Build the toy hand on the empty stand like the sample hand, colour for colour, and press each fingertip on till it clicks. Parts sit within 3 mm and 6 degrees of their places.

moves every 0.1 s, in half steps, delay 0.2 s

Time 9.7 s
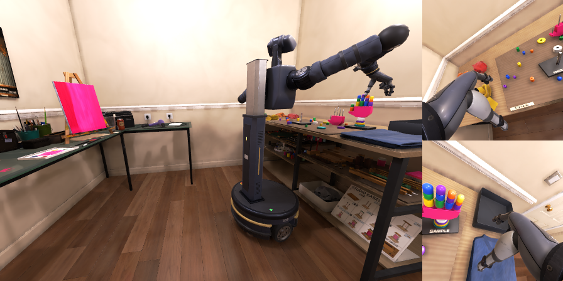C514 R761492499500600500598500480096t515488623i523606624m506606625r490540566l479539559e695436434 L666482678503600490405499468096t515512623i523394624m506394625r490460566l478461559e586491671

L548534492482502496500e530526497
L554536487481502494500e534528496
L562540480481502494500e537528494
L568542475479504495500e546528493
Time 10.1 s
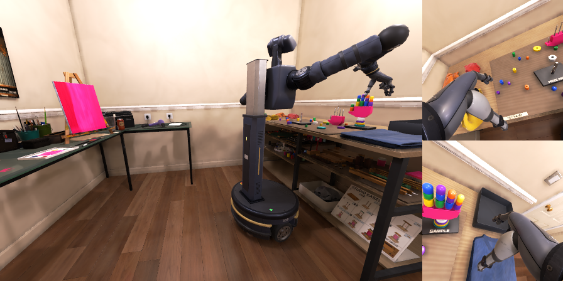C514 R761492499500600500598500480096t515488623i523606624m506606625r490540566l479539559e695437434 L676489675506597477405498470096t515512623i523394624m506394625r490460566l478461559e592496671

L576540468479506495500e551526493
L583540460479506495500e553524492
L587540451480506497500e559518491
L590538443483508498500e563514491
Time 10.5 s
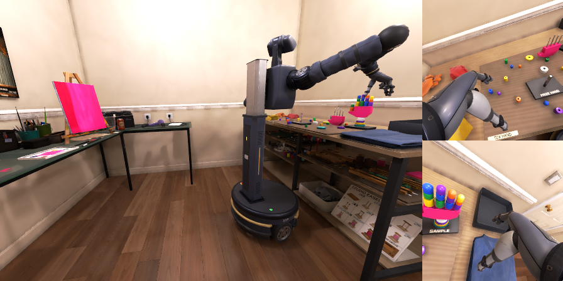C514 R761492499500600500598500480096t515488623i523606624m506606625r490540566l479539559e695437434 L693498668507592461403496474096t515512623i523394624m506394625r490460566l478461559e603501670

L592534435486508499500e567510489
L593532428487508500500e570504487
L594528421489510501500e574496486
L591526415493510499500e573490484
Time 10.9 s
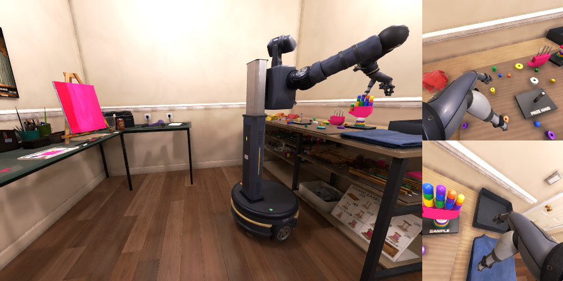C514 R761492499500600500598500480096t515488623i523606624m506606625r490540566l479539559e695437434 L714506653504586450402493481096t515512623i523394624m506394625r490460566l478461559e619503667

L586522411497510499500e572486482
L581520409501510502500e574478481
L577518411505510502500e573470479
L571516417507508501500e569468477
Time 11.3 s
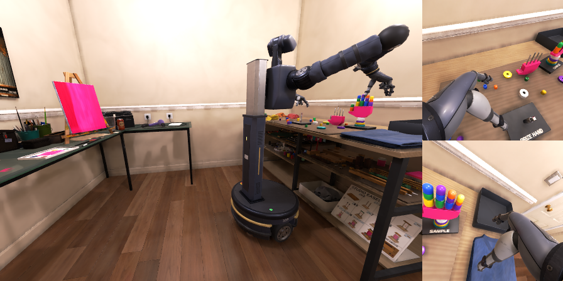C514 R761493499500600500598500480096t515488623i523606624m506606625r490540566l479539559e695437434 L733512634498585447401491490096t515512623i523394624m506394625r490460566l478461559e636500663

L565514422511508499500e565462477
L560514430515508499500e560454477
L554510440517506498500e557454474
L548508450519504497500e550450475
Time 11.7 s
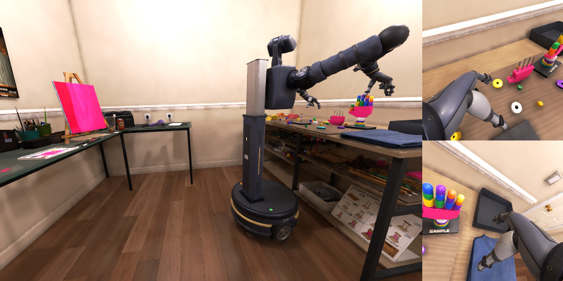C514 R761493499500600500598500480096t515488623i523606624m506606625r490540566l479539559e695437434 L748515617494589455400491497096t515512623i523394624m506394625r490460566l478461559e651491658

L545506460520504496500e546446476
L543504470520504496500e540446474
L539500479521502493500e536452474
L536496487521500493500e530454475
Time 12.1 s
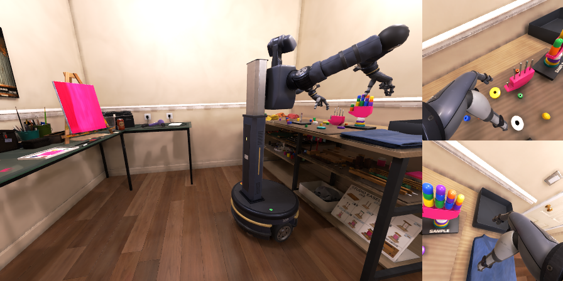C514 R761492499500600500598500480096t515488623i523606624m506606625r490540566l479539559e695436434 L758517608494595469400494499096t515512623i523394624m506394625r490460566l478461559e662479652

L533494494521500493500e528450476
Re499500498 L530490500521500493500e522456477
L527486504519500492500e516462483
R498498501e500492500 L523486506516500492500e513464482
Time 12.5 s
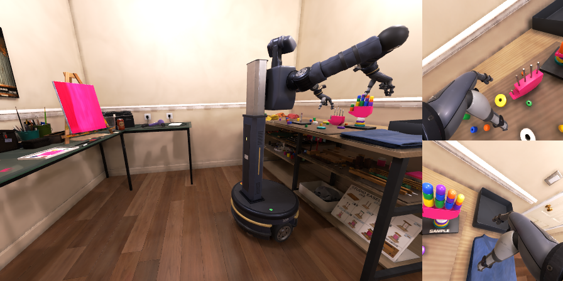C514 R761493499500600500598500480096t515488623i523606624m506606625r490540566l479539559e695437434 L766516607499599485400499499096t515512623i523394624m506394625r490460566l478461559e668469647

Re499504498 L518490508515500494500e510470485
L516488509513500495500e509476486
L514490506509500495500e506482490
L510492506507498496500e502484492
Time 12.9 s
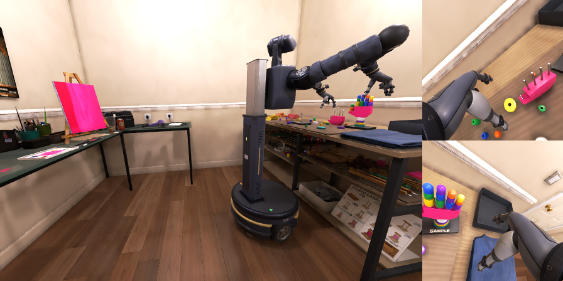C514 R760492499500600500598500480096t515488623i523606624m506606625r490540566l479539559e695437434 L771513609503600497400503499096t515512623i523394624m506394625r490460566l478461559e671462643

L505494504
L501496502502500499500
hold
hold
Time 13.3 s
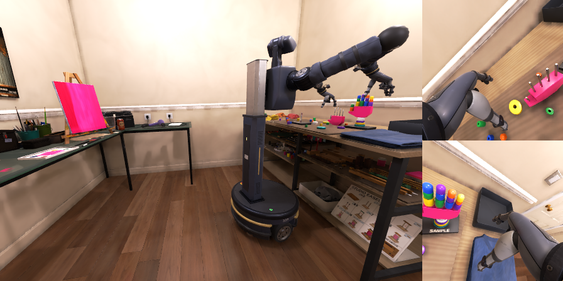C514 R761492499500600500598500480096t515488623i523606624m506606625r490540566l479539559e695437434 L772512610505600500400505499096t515512623i523394624m506394625r490460566l478461559e671460642

R485510515500496500500t500502501i500496501m500498500 L496510518t500498501i501504501m500502500
R469522528500490500500t500505501i500493501m500495500e510516497 L494520540t500490501i500508501m500511500
R461528537502480499500t500504501e510534488 L491530564t500490501
R459530538502470499500t500505501m500495500e504536486 L490538578i500505500m500505500
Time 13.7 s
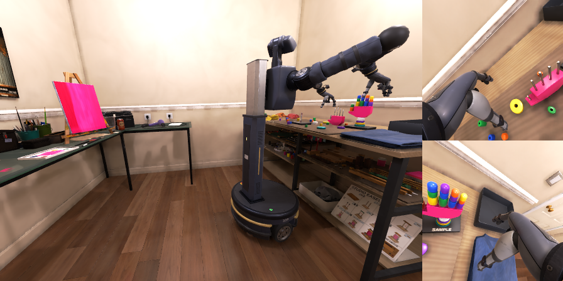C514 R757495502500600500599500483096t515490624i523601625m506604625r490540566l479539559e696439434 L772514614505600500400505499096t515509624i524399625m506397625r490460566l478461559e670461644

R460528535500466500500t500506501i500498500m500498500e499524489 L488540584t500495501i500503500m500502500
R464526535502466499500t500516502i500494501m500494500r500501498l500501498e496516488 L488538584t500499500
R464526535502466499500t500504501i500498500m500497500r500501500l500501500e498514492 L488540584
R462526534502466499500t500497499i501502500m500499500l500500501e497510495 L488538579
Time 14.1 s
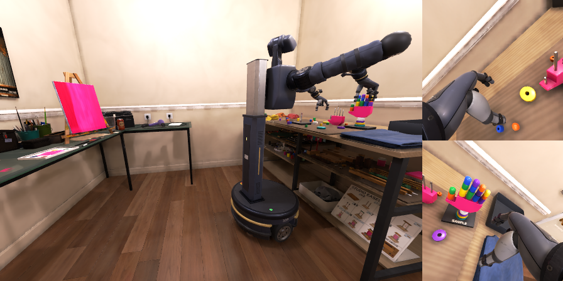C514 R749501510501600501600499507084t515499625i523597626m506599625r490540566l479539559e696444431 L769523632505600500400505499081t515501625i523404625m506404625r490460566l478461559e665466651

R462528534502466499500r500500501 L489530565
R463528533502466499500 L494520544
R465528532502466499500 L496510522
R465528532502464499500
